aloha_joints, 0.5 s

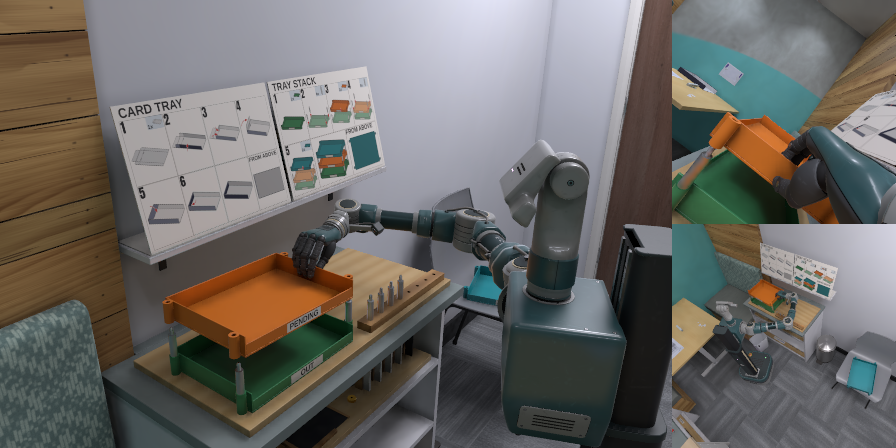R joints 78 72 -75 77 163 -72 -83, 541 -278 954, 16 65 -74, 19 71 67, 4, tips 15 34 124, 21 56 125, 4 50 123, -13 49 121, -27 54 109. Torso joints 540. Base. Camera 172 913 1566, 23 -90 -36, -97 -25 0
[1.354, 1.260, -1.306, 1.343, 2.851, -1.260, -1.455, 0.04, 0.015, 0.034, 0.124, 0.021, 0.056, 0.125, 0.004, 0.050, 0.123, -0.013, 0.049, 0.121, -0.027, 0.054, 0.109, 0.540, 0.000, 0.000, 0.000]

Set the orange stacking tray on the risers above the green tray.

[1.239, 1.252, -1.194, 1.338, 2.843, -1.262, -1.477, 0.00, 0.014, 0.056, 0.115, 0.020, 0.044, 0.120, 0.005, 0.048, 0.122, -0.013, 0.049, 0.121, -0.025, 0.051, 0.109, 0.541, 0.000, 0.000, 0.000]
